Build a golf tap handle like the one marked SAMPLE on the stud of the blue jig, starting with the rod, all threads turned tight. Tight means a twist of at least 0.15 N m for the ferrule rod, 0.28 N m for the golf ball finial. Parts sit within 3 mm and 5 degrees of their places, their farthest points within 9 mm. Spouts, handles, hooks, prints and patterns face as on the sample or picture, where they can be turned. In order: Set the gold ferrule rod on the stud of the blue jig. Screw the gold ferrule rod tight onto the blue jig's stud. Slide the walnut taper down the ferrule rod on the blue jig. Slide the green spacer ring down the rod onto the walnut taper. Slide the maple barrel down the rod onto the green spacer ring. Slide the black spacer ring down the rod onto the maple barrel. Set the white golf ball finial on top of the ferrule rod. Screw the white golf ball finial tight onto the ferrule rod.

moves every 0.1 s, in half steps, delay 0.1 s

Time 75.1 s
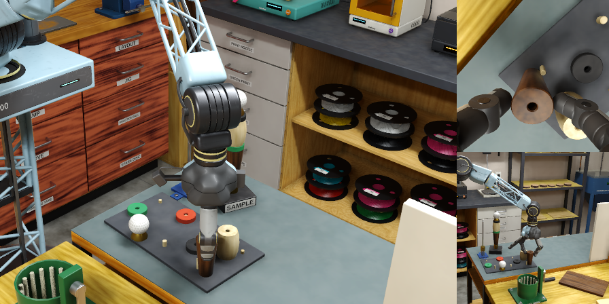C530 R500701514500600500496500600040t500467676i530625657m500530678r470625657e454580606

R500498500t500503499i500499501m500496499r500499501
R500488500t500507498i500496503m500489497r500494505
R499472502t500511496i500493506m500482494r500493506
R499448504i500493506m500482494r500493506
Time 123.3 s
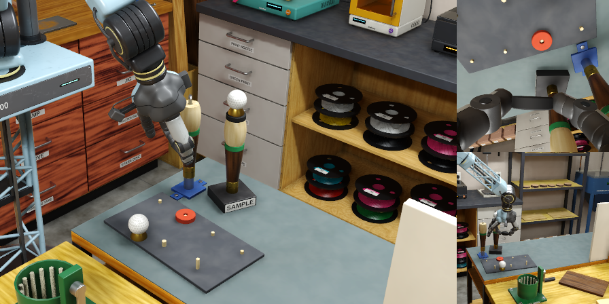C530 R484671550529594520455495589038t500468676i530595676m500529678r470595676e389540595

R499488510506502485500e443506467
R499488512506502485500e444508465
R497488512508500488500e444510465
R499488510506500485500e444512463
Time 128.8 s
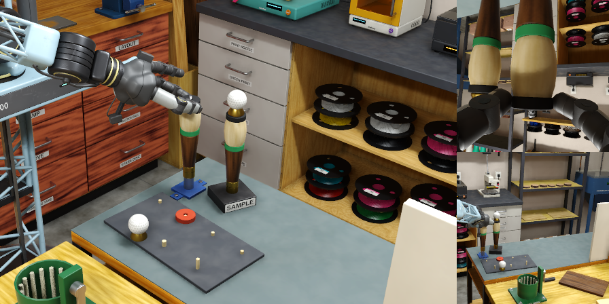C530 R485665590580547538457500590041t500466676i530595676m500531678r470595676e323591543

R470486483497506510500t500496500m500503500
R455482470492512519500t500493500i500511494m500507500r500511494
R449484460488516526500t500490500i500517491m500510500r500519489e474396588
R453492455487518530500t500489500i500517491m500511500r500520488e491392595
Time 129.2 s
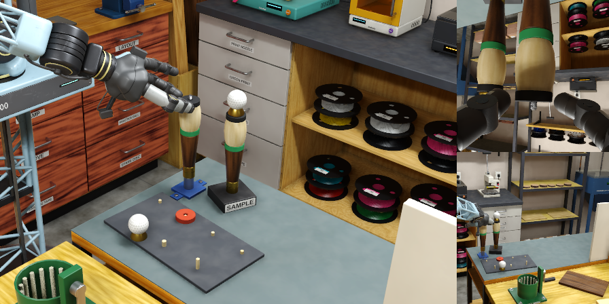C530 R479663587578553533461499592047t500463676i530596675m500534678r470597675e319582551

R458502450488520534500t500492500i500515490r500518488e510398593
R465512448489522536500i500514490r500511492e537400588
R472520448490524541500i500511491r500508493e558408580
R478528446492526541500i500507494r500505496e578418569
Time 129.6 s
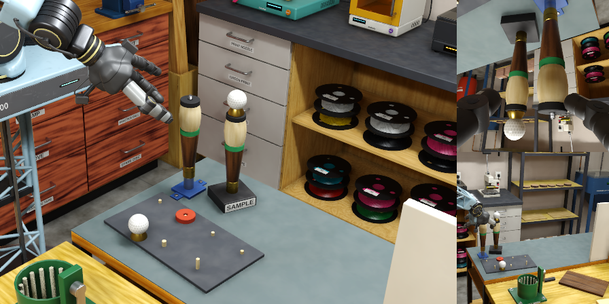C530 R470663577568571519474499597067t500454676i530617663m500544678r470620661e320561569

R484532447491526543500i500502498e595424566
R488534449494524542500e604440551
R491534454496524543500i500503497e600462527
R495536453496524541500i500505496e591488495
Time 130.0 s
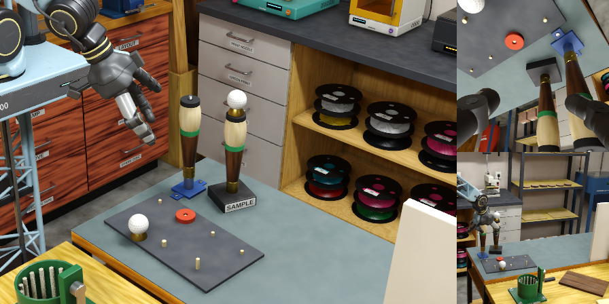C530 R466669566547588505492499600068t500453676i530621661m500545678r470625657e336547580

R497538453497524539500e581508472
R497544453499522537500e575528449
R500552450502520536500e575540437
R503558449503520534500e581546438
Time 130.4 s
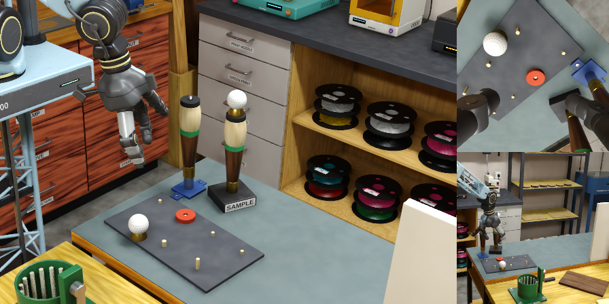C530 R464678557523597499508499600068t500453676i530623659m500545678r470625657e352549575

R503568447502516530500
R504580445502512521500
R502580451500506513500
R501566467
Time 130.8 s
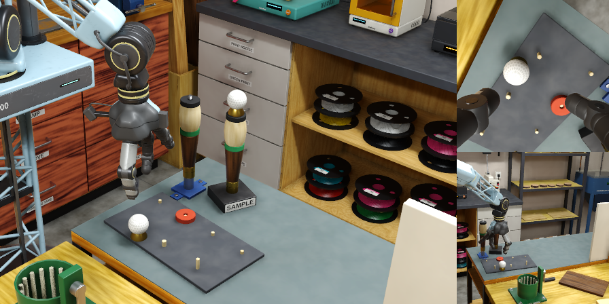C530 R464691546503600501519499598068t500453676i530623658m500545678r470625657e366559563

R501538488498500501500
R501516498
hold
hold
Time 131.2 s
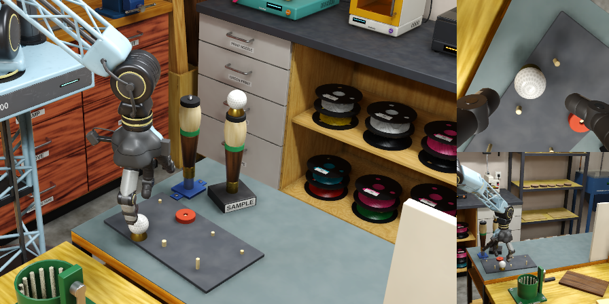C530 R464700542500600501520499598068t500453676i530623658m500545678r470625657e370564557

hold
R498512499t500504500i500501499m500496500
R498526499t500505500m500495500
R498542499499500502500m500495500
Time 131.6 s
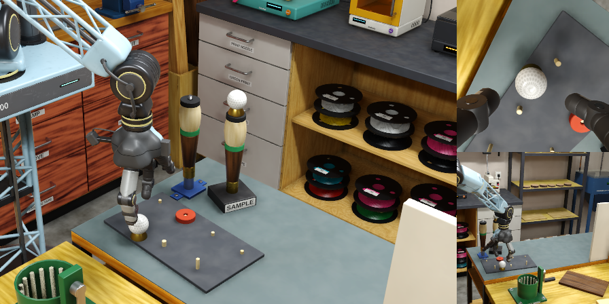C530 R464701541501600500520500598068t500453676i530623658m500544678r470625657e370564557

R500546500t500505500i500502498m500495500e516524480
R500542500t500505500m500495500
R498530499t500505500m500495500
R499516502t500505500m500495500
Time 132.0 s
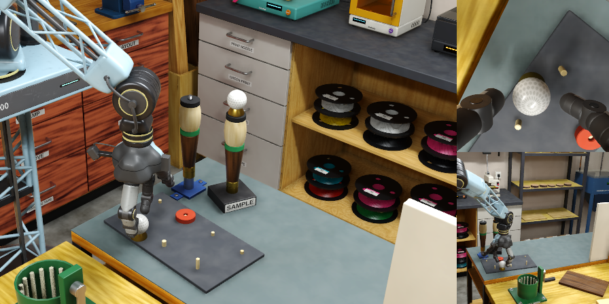C530 R464710541499600500521500598056t500459676i530622659m500538678r470625657e373569554

R499506502t500505500m500494500
Rt500505500m500494500
Rt500505500m500495500
Rt500505500m500494500
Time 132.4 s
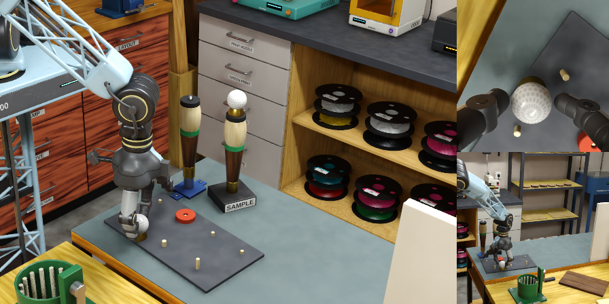C530 R463712541500600500520500598045t500464676i530622660m500532678r470625657e374569553

Rt500505500m500494500
Rt500503499m500495498
Rt500507498i500499500m500488496r500497503
Rt500513496i500496504m500481493r500493506
Rt500514496i500493506m500479493r500491508
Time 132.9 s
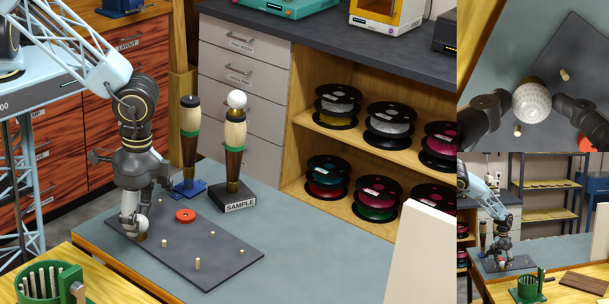C530 R463712541500600500520500598039t500467676i530621660m500529678r470624657e374569553

Rt500514496i500493505m500479493r500492506
R500492500i500493505r500492506
R500480500t500514496i500493505r500493505
R500462500i500493505r500497502
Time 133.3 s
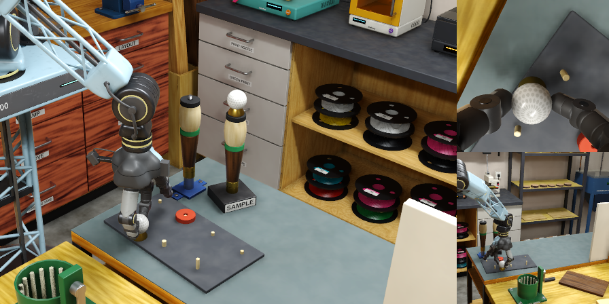C530 R463711541500600500520500598037t500468676i530612667m500528678r470611668e374569553

R501442502500498500500
R504416507500486500500i500498501
R508396517500468500500e462466529
R514388529500450500500e462470524
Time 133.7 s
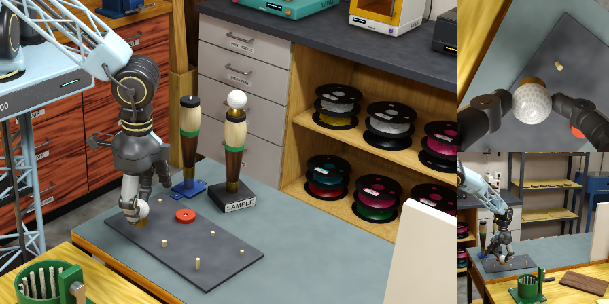C530 R464700542500600500517500599037t500468676i530606672m500528678r470605672e370564558

R517392541499438502500i500498501e469478520
R523400549499430502500i500496502
R524408553499426502500
R527414556500424500500i500496502
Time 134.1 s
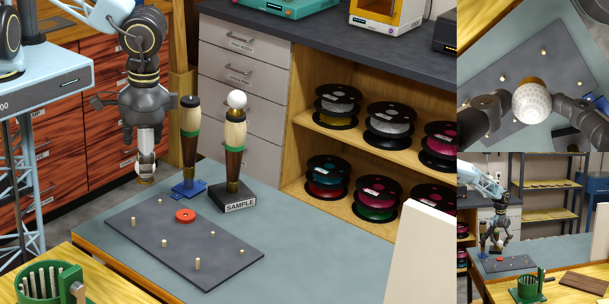C530 R467678549500600499477501597037t500468676i530605672m500528678r470605672e364558563

R528420560500424500500i500496502
R532424570500426500500
R535426579499428502500e510508493
R539430588499436502500i500497501e523506494
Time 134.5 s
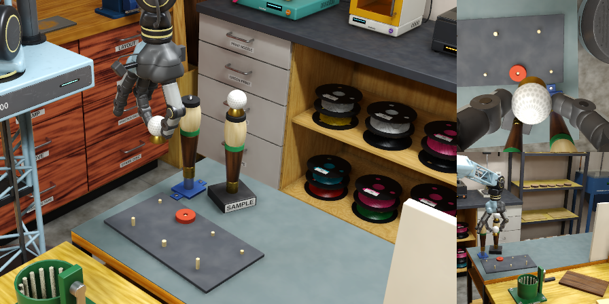C530 R473661561501600498430502572037t500468676i530600674m500528678r470605672e362557564

R543440594502448501500
R545456595502466501500
R541476589500484500500i500497501
R533494572
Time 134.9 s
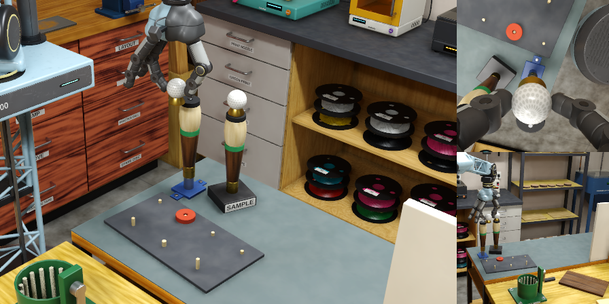C530 R481649580501600498409502541037t500468676i530597675m500528678r470605672e368557564

R522504552
R513506527
R505504510
hold
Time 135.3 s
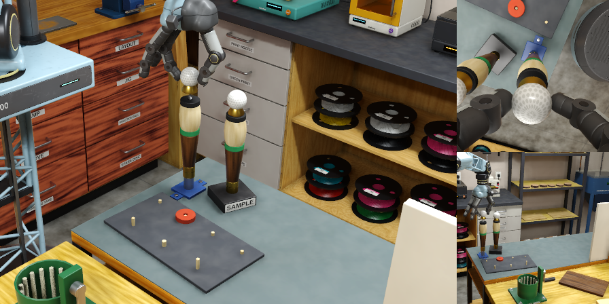C530 R486649591501600497408502539037t500468676i530595676m500528678r470605672e375555568

hold
hold
R498502499
R498506499
R498510499
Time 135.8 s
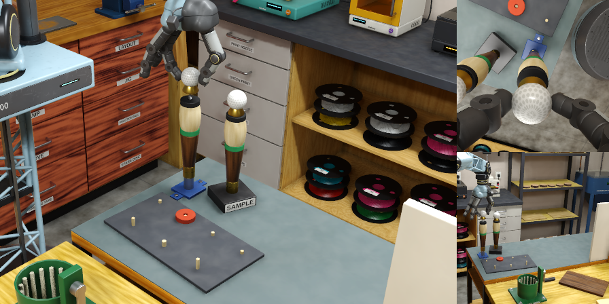C530 R487649592501600498408502540037t500468676i530595676m500528678r470605672e375556567

R501510498
R500510500
R500510500
R500512500
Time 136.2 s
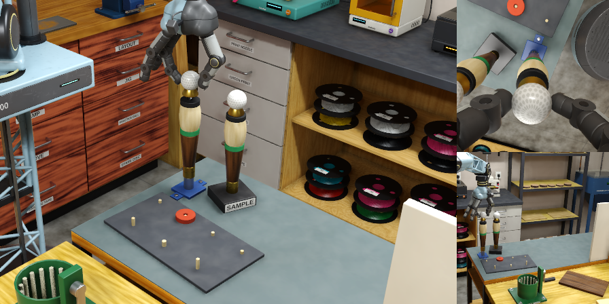C530 R486651591501600498408502540037t500468676i530595676m500528678r470605672e376556567

R500512500
R500508500
R500498500
hold
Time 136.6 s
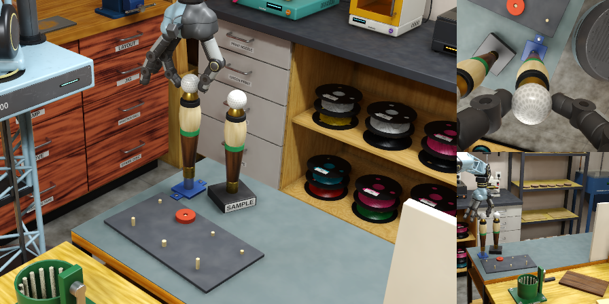C530 R487653592501600498408502540037t500468676i530595676m500528678r470605672e376556566

R500500500
hold
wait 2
R498500499500520500500
R498500499502544501500m500480494r500503498
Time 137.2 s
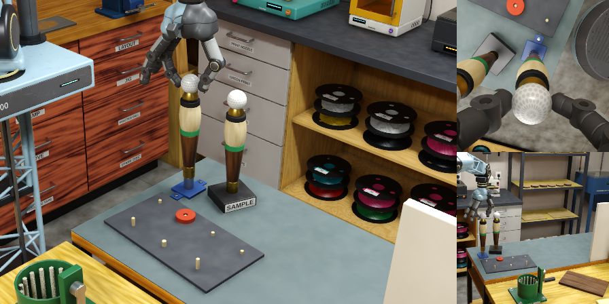C530 R487653592501600498408502540037t500468676i530595676m500528678r470605672e376556566

R500500500502566501500
R500500500502578501500t500513497m500482495
R499500502502586501500
R499500502502588501500t500512497
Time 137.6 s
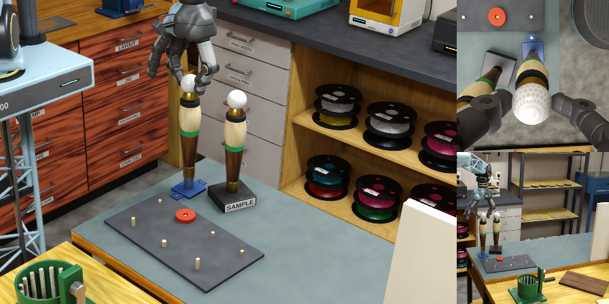C530 R487653592500600499437500578037t500468676i530595676m500528678r470605672e377550574

R500500500502586499500
R500500500501586498500e503470553
R498500501500586500500
R499500502500586500500
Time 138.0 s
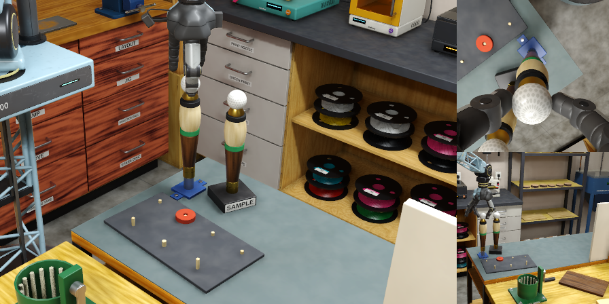C530 R487653592500600500494500600037t500468676i530595676m500528678r470605672e378543586

R500500500500586500500
R500500500500586500500
R500500500500586500500
R499500502500586500500
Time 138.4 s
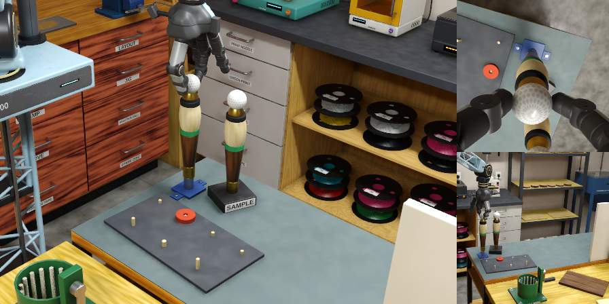C530 R487653592500600501552499585037t500468676i530595676m500528678r470605672e380538597

R499500502500586500500
R500500500499582502500e511492528
R500500500500552500500
R498500499500520500500
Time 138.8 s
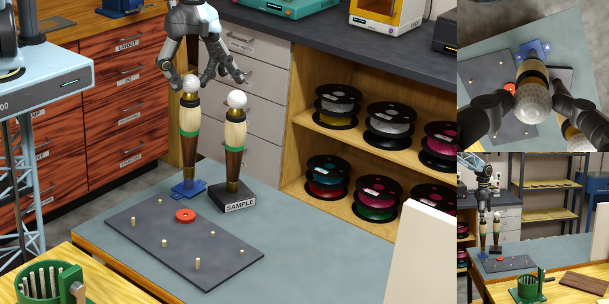C530 R487653592500600500591500542037t500468676i530595676m500528678r470605672e382535605

R498500501
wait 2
R500502500500500500500t500506499m500490498r500501499
Rt500499500m500499500r500501500
Rm500501500
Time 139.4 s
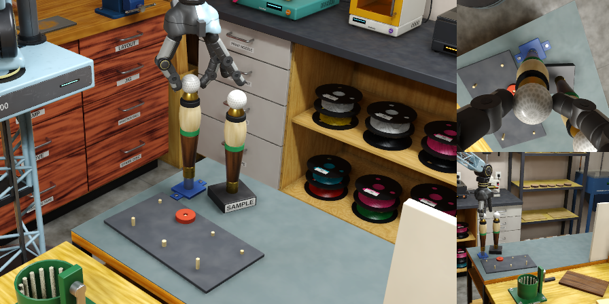C530 R487653592500600500592499539037t500468676i530595676m500529678r470605672e382535606

Rr500502499
Rt500499500m500501500
R499500502500498500500r500499501
R500500500500482500500t500495500i500502499m500505500r500501500
